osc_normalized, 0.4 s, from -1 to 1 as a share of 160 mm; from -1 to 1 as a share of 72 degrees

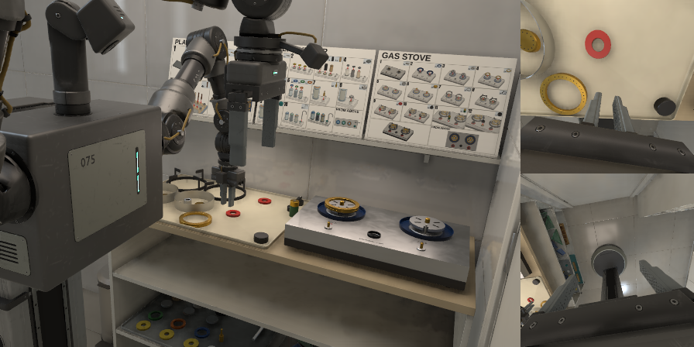R 450 -76 479, 0 0 -100, 0 -100 0, 110. L 99 617 88, 0 0 -100, 97 -26 0, 21. Base. Camera 664 -644 631, -32 90 -30, 93 35 5

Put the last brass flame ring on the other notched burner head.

[0.000, 0.000, 0.000, 0.000, 0.000, 0.000, -1.00, -0.588, -0.089, -0.129, 0.001, 0.003, 0.140, 0.61, 0.000, 0.000, 0.000]
